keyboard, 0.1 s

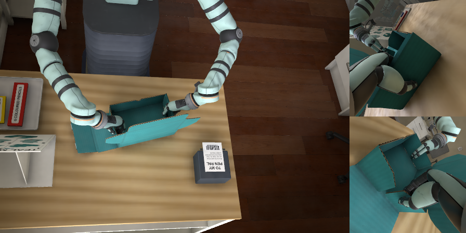R 6 1168 466, 11 98 -17, 95 -5 32, 1, tips 13 31 105, 17 44 105, 3 45 106. L 214 1196 562, -12 98 -17, 98 15 16, 4, tips 13 -31 104, 18 -48 105, 4 -46 104. Base. Camera 1221, 18 89 42, 98 -19 0

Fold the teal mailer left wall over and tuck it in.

R> f1 w2 x1 thumb 2 10 -6 index -1 -7 -3 middle 0 -2 -2 L> x4
